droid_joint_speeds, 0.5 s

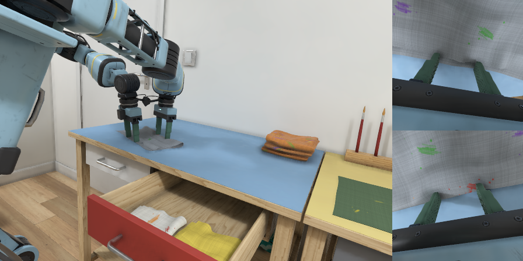R joints 97 -6 -97 38 87 -76 -121, 590 2 796, -3 1 -100, 25 97 0, 66. L joints 104 18 -110 97 71 -66 71, 462 44 795, 12 -4 -99, -25 -97 0, 64. Torso joints 442. Base. Camera -122 -685 1058, 79 57 -23, 60 -79 9

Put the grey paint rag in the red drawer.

[-0.01, -0.02, 0.00, -0.04, 0.00, 0.01, -0.02, 0.40, -0.01, -0.01, 0.00, -0.01, -0.01, 0.00, 0.00, 0.42, -0.001, 0.000, 0.000, 0.000]
